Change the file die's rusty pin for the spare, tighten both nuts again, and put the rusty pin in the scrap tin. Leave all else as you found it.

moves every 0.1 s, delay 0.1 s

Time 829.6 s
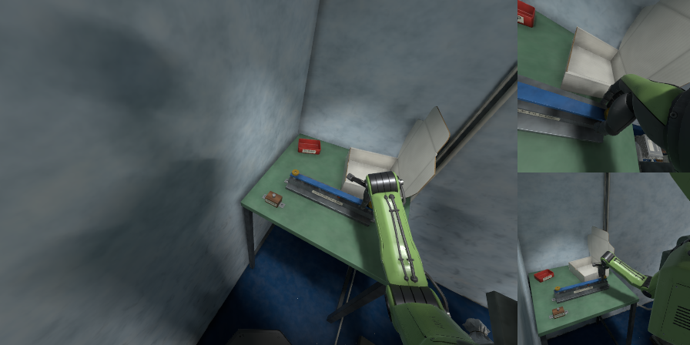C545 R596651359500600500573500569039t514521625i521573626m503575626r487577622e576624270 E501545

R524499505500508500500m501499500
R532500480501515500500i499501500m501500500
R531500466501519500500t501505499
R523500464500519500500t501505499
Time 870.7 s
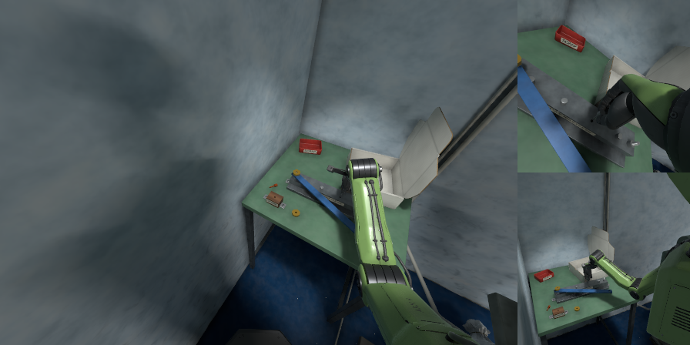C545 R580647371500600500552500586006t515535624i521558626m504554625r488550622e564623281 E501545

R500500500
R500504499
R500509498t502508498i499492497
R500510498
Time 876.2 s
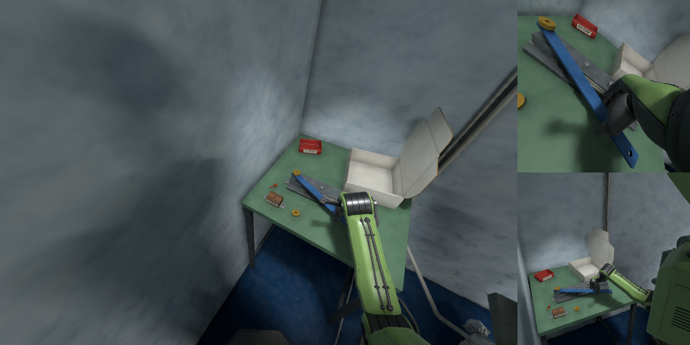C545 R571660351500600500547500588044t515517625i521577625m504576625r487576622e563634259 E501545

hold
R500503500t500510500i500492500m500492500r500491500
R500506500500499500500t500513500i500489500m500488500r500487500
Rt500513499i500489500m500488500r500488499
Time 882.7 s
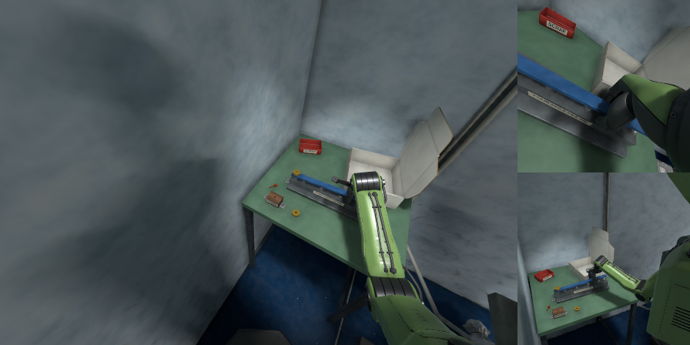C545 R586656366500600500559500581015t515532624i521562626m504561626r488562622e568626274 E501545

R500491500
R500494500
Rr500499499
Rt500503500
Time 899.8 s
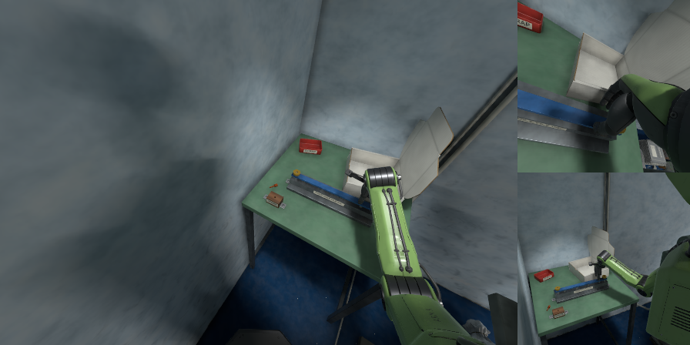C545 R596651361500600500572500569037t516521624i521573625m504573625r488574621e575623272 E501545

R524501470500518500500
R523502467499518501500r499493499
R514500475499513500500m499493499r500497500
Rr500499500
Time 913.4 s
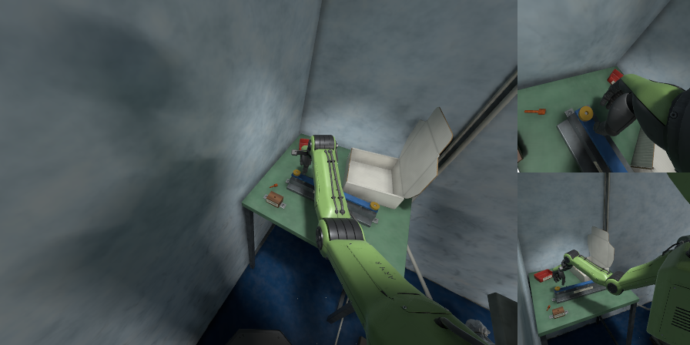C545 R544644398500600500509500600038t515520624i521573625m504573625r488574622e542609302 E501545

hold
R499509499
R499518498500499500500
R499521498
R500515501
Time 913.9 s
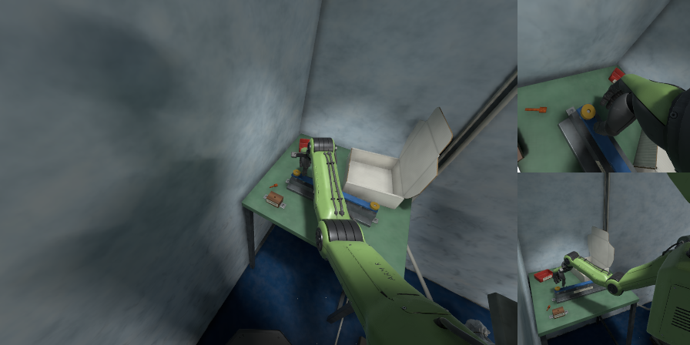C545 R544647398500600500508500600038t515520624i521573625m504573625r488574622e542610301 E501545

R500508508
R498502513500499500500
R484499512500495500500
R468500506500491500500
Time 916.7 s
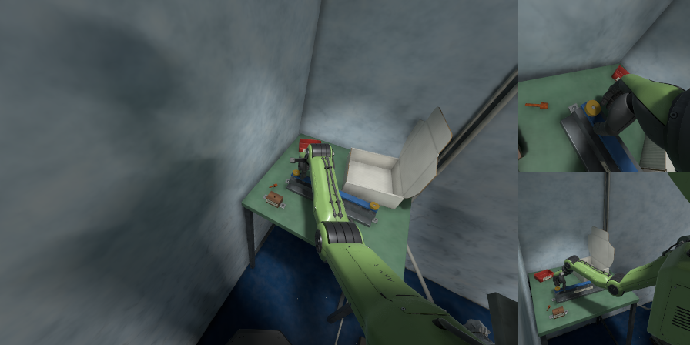C545 R543651399500600500507500600043t515516625i521574626m504573625r487573622e541609302 E501545

R458501502500489500500
R458500496501489500500t505508500
R473500485501493500500t503507499
R493500475t501501500
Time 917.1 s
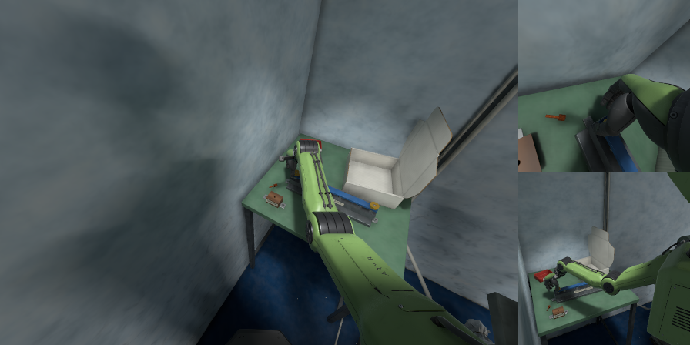C545 R529651401500600500494500600039t515520625i521573626m504573625r487573622e535606304 E501545

R517501480500504500500t500499500
R533500493500509500500
R541501500499511500500
R541501499499511500500
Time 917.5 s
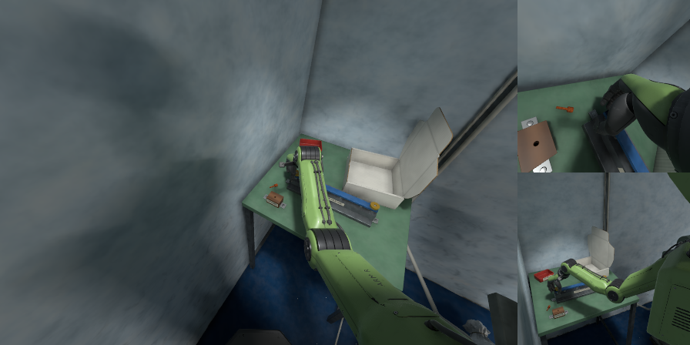C545 R532651395500600501497499600038t515521624i521573626m504575626r488579622e537614298 E501545

R530501497499508500500
hold
Ri500496499
Ri500499500
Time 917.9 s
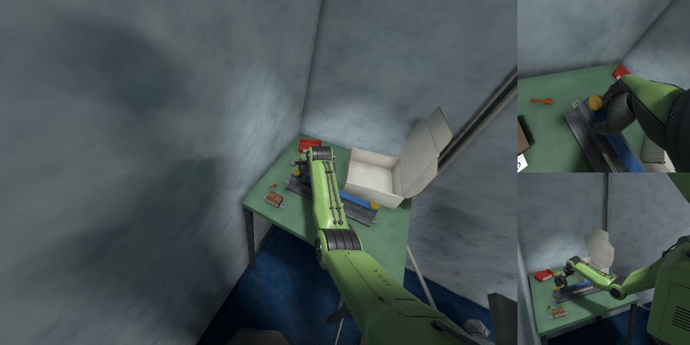C545 R543651394500600500508500600038t515520624i521574626m504573625r487574622e541614298 E501545

hold
hold
R501500500
hold
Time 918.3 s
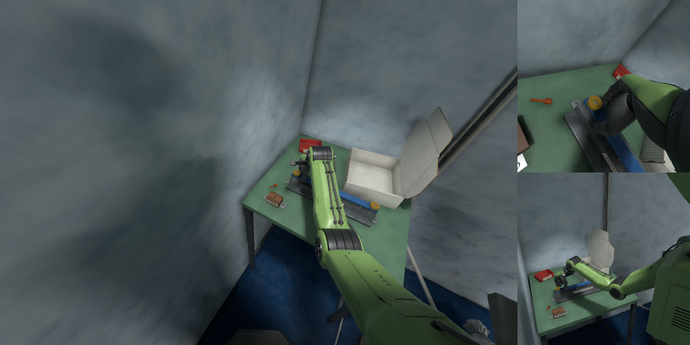C545 R543652394500600500508500600038t515520624i521573626m504573625r487574622e542614297 E501545

hold
R501500514
R500500526500499500500
R485499523500496500500
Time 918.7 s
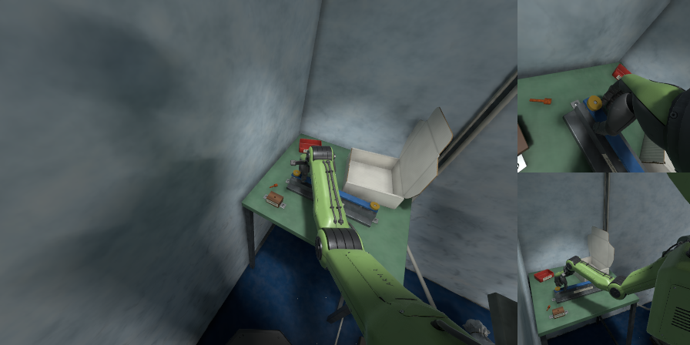C545 R544652396500600500508500600038t515520624i521573626m504573625r487573622e542612299 E501545

R468499511501492500500
R457500502501489500500t499510499
R457500496501489500500t504511499
R472500485500493500500t505511499
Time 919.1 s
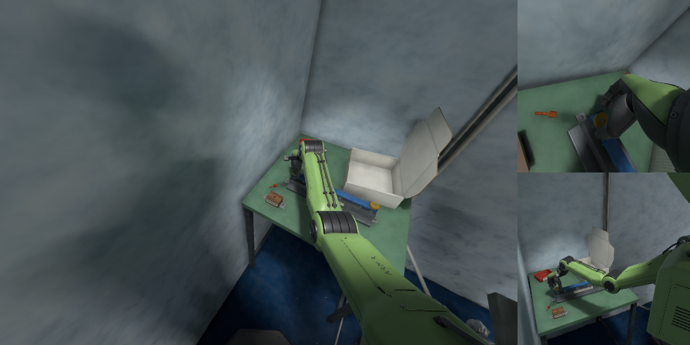C545 R534652402500600500498500600044t511514625i521573626m504573625r487573622e537606304 E501545

R493501475500498500500t501502500
R517500480500504500500t500498501
R532500493500509500500t500497501
R540500500499511500500t500498500
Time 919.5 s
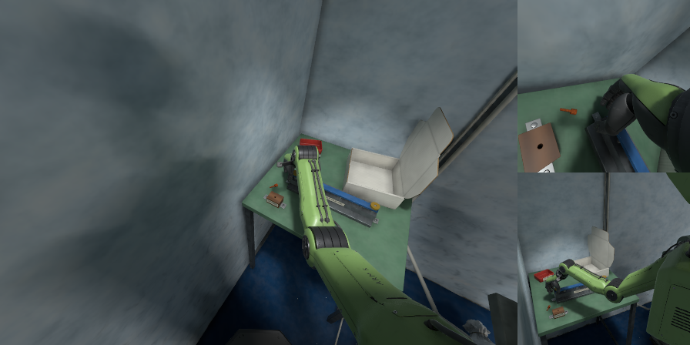C545 R529651395500600501494499600036t515522624i521573626m504573625r487576622e535613298 E501545

R542502501499511500500r500493499
R532502511500508500500r500498499
R516501521i499496499
R488498521500497500500r500501500
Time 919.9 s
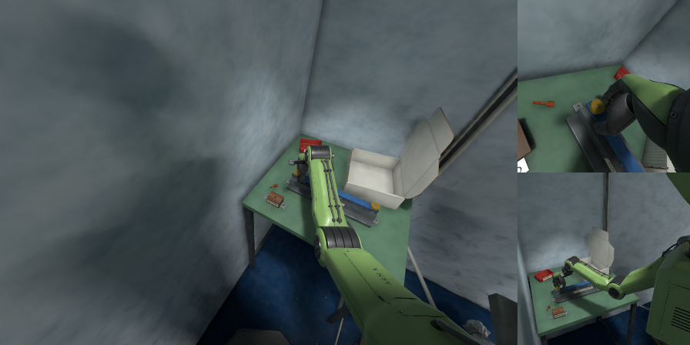C545 R543652397500600500507500600038t515521624i521574626m504573625r487573621e542612299 E501545

R467499512500492500500
R457500503500489500500t499509499
R459499497501489500500t502510499
R474500485500492500500
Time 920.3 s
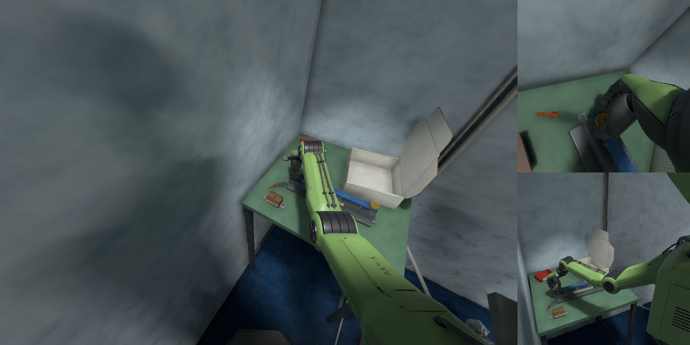C545 R533652402500600500498500600042t513516624i521573625m504573625r487574621e537606304 E501545

R493501475500497500500t501501500
R517501480500504500500t500498501
R532500493500509500500
R541500501500512500500
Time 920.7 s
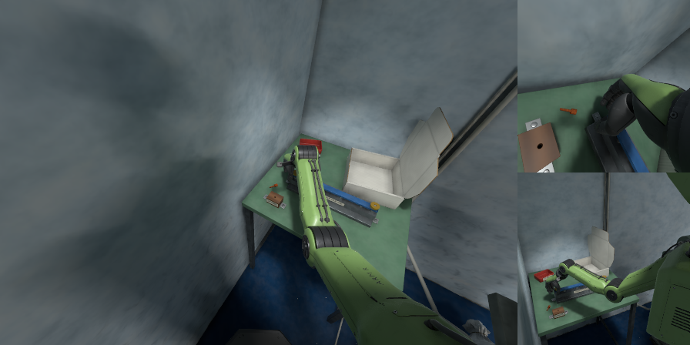C545 R529651395500600501493499600036t515522624i521573625m504573625r488576622e535613298 E501545

R541500500499512500500r499494499
R531495503499508500500r500497500
R517487508r500499500
R504477509
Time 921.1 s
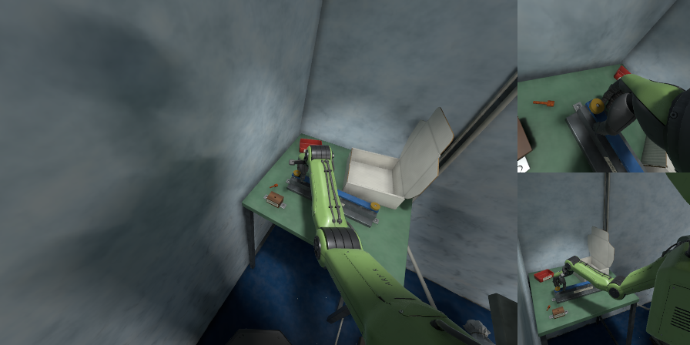C545 R543651395500600500507500600039t515520625i521575625m504573625r487573621e542613298 E501545

R500474505r500501500
R500481501
hold
hold
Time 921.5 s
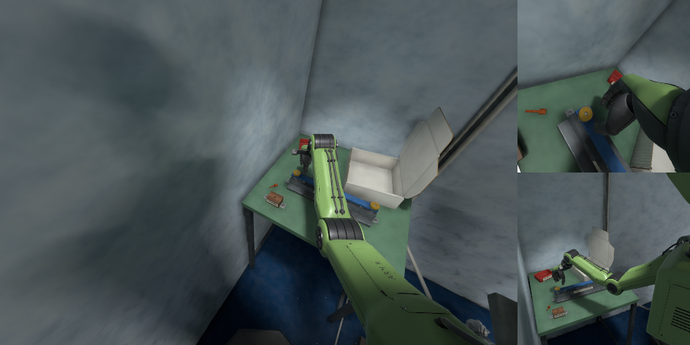C545 R544642398500600500508500600038t515520625i521573625m504573625r487574621e543609302 E501545

hold
hold
hold
hold
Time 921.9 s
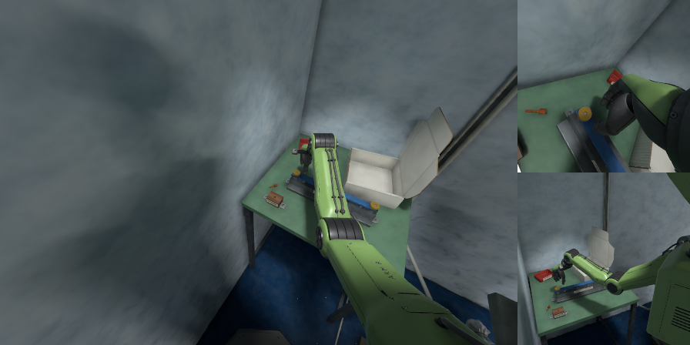C545 R544642398500600500508500600038t515520625i521573625m504573625r487574621e543609302 E501545

R499500500
R499500500
hold
hold
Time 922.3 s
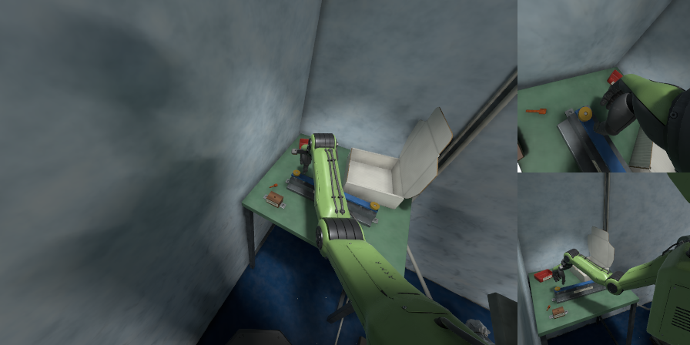C545 R544642398500600500508500600038t515520625i521573625m504573625r487574621e542609302 E501545

hold
Rt500499500i500502501
Rt500492501i499510502m500492496r500494498
Rt500481501i497521501m501478480r501478487
Rt500473499i495526498m502472461r502468467
Rt501476497i496521496m502481457r503474452
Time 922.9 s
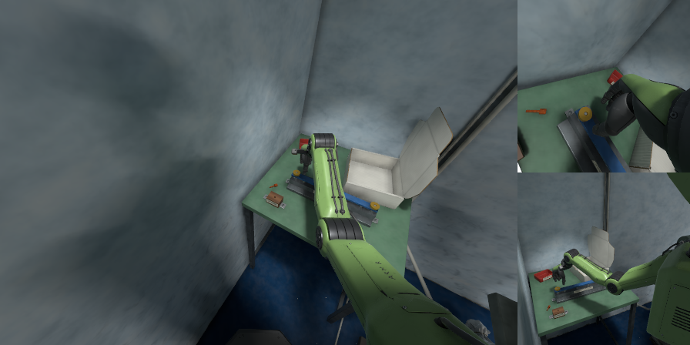C545 R544642398500600500508500600046t515512626i520584627m504562618r488565618e542609302 E501545

Rr501490463
Ri499505499m500499491r501499483
Rm500500496r500500494
Rm500500498r500500496
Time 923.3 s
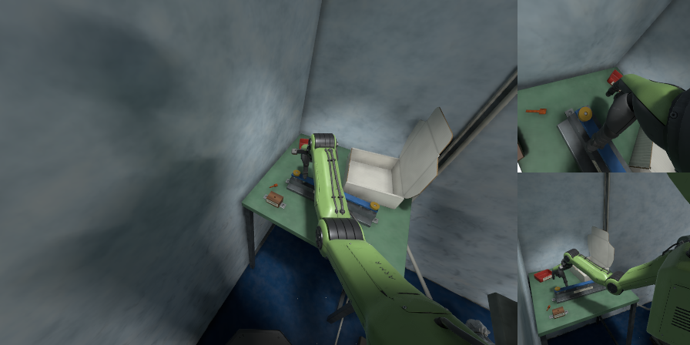C545 R544642398500600500508500600071t516489623i516606623m506543577r490540570e542609302 E501545

R497500500t499512501i499486502
R491499499500497500500t500516500i500483500
R482498498500495500500t500516496i500485496
R473497498500493501500t500512489i500488486
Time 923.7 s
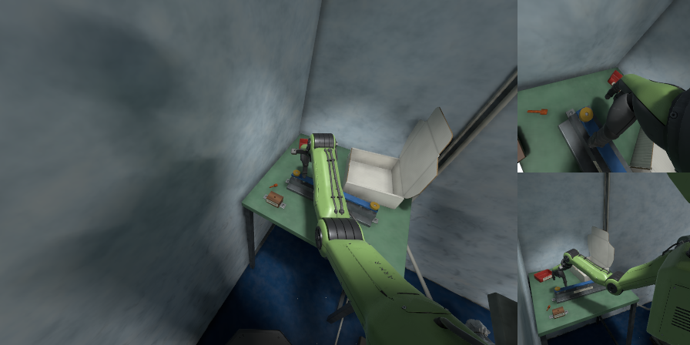C545 R542642398500600500506500600055t515498624i515593625m506543575r490540566e542609302 E501545

R466501498500493501500t501512484i501488484
R461510497500492502500t501511487i501490488
R462522497500492502500t501513492i502490495
R469535498500493501500t500510497i501491499
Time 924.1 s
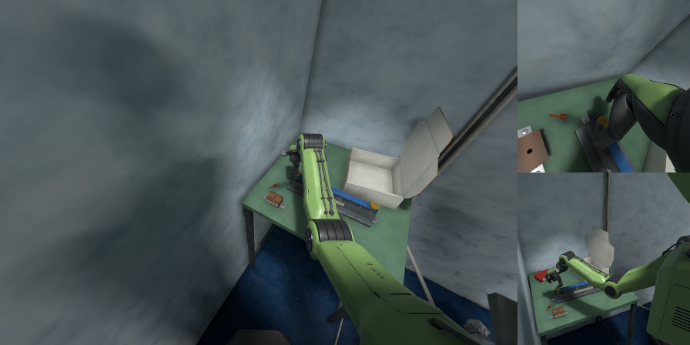C545 R530643397499600500496500600030t517515609i516577608m506543575r490540566e535610301 E501545

R478541499500495500500t500504499i500495500
R486541498500496499500i500497500
R490533499501496499500
R492525499501497499500t500501500
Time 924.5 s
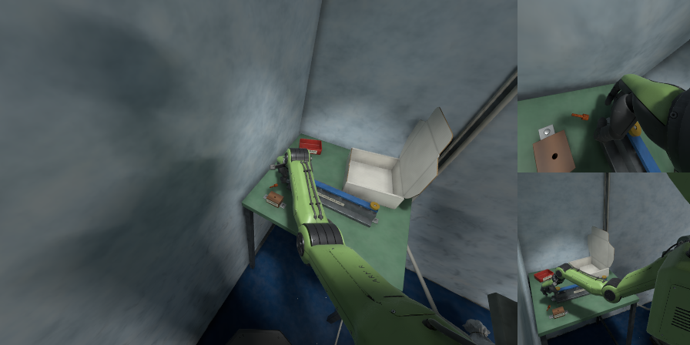C545 R520658396498600500488500599018t517523606i517569608m506543574r490540566e531611300 E501545

R495516500501498499500t500500501i500498500
R498508500t500506499i501493498m500500498r500500498
Rt500501500i500499500m500501500r500500499
R500500500t501502500i500502500r500500501
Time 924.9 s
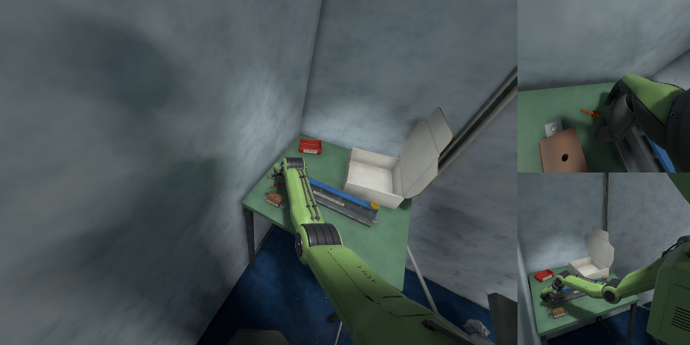C545 R518666396500600501485499599015t517525606i517566607m506543574r490540566e530611299 E501545

Rm500500501r500500501
hold
hold
hold
R498507500499499500500
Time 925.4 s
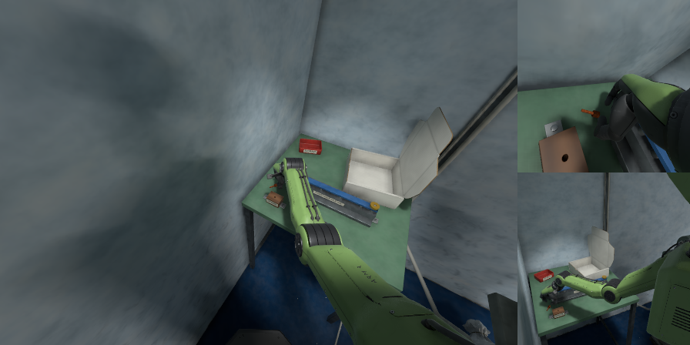C545 R518666396500600501485499599014t518527606i517568607m506543574r490540566e530611299 E501545

R495515499
R496519499499499500500
R498518499
R500511500
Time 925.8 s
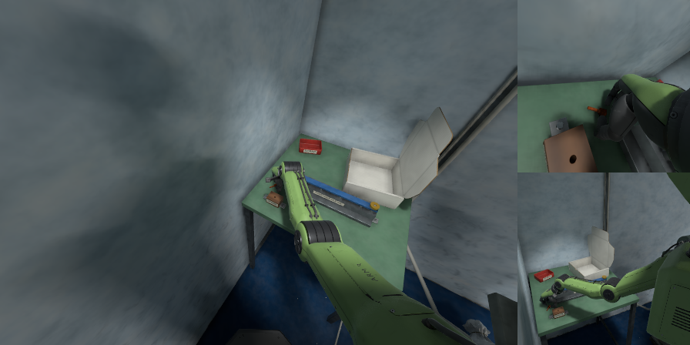C545 R516671396500600499484501599014t518527606i517568607m506543574r490540566e530610301 E501545

hold
hold
Ri500500501
Rt500504500i500497501
Rt500505500i500496501
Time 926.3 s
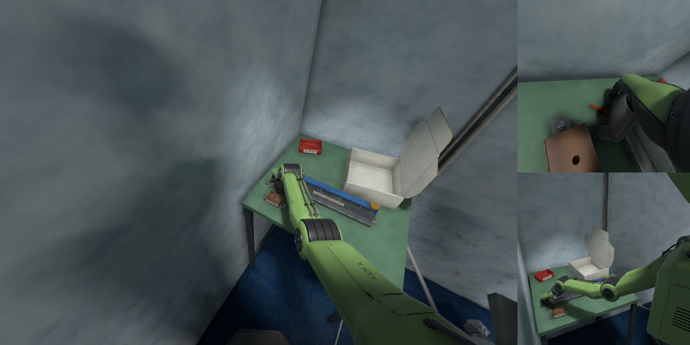C545 R516673396500600500484500599014t518527606i518567607m506543574r490540566e530609301 E501545

Ri500495500
Ri501495500
Rt500501500i501495500
Rt500501500i501495500
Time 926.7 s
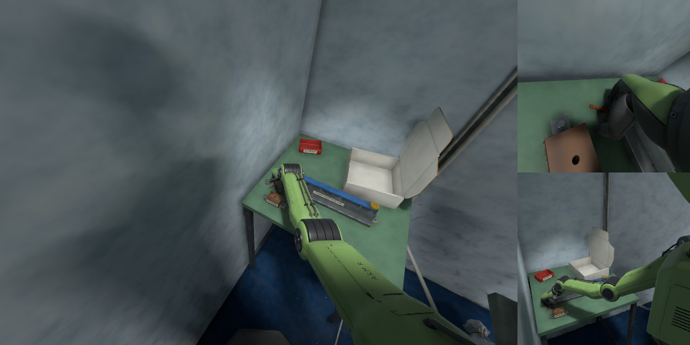C545 R516673396500600500484500599006t518532606i518562608m506543574r490540566e530609301 E501545

Rt500502500i500495500
Ri499500500
Rt500501499i500499499r500500499
Rt501503498i501497498m500500497r500500497
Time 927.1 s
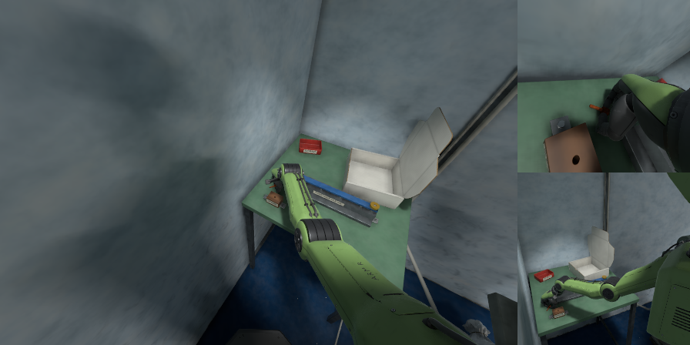C545 R516673396500600500484500599004t517533607i518559608m506543574r490540566e530609301 E501545

R500500501i501496498
R500496500t500504498i500495498m500500497r500500497
R500492500m500500497r500500497
R500486500i501496499m500500497
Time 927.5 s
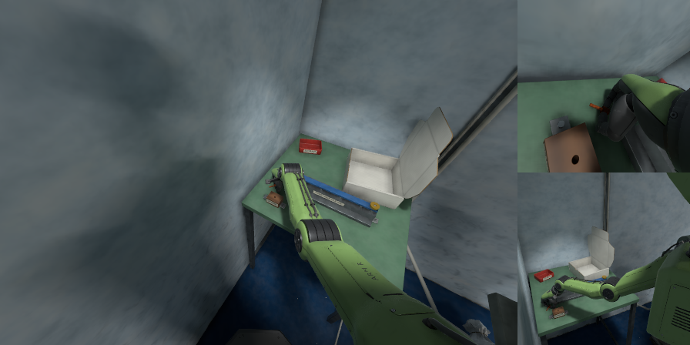C545 R516672395500600499484501599002t518533606i518558607m506543571r490540563e530609301 E501545

R500483501500499500500m500500497r500500497
R500487500i501495498m500500497
Rt500503499m500500497r500501497
R500500500500500500500
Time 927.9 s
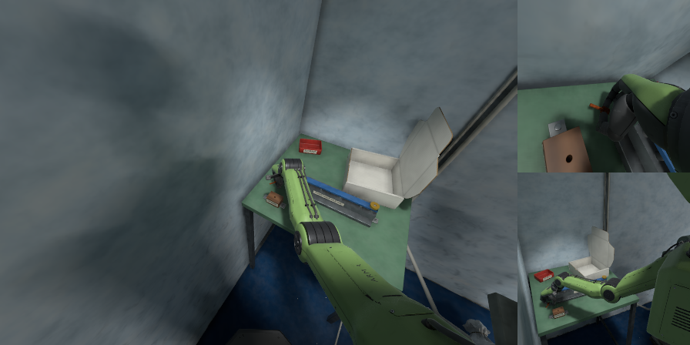C545 R516667396500600499483501599002t518534606i519558608m506543567r490540559e529610300 E501545

Rm500500497r500501498
hold
R500498500m500501498r500501499
R502492501501501501500
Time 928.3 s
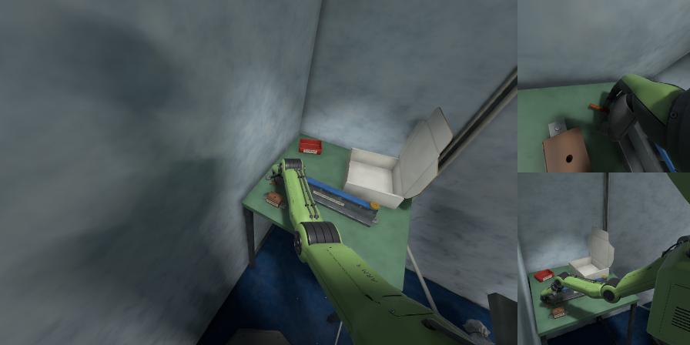C545 R516667396500600499483501599002t518534606i518558608m506543564r490542557e529610300 E501545

R504484502502502501500
R510476504504505502500
R517469507506509504500
R523461507508512506500
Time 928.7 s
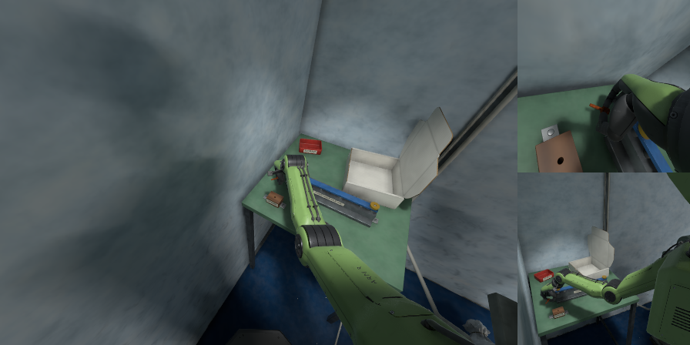C545 R519660397498600504488496599003t518534606i518558608m506544563r490542557e530612299 E501545

R526456506510513506500
R528454503510514507500
R529453500511514507500
R529453497510514507500
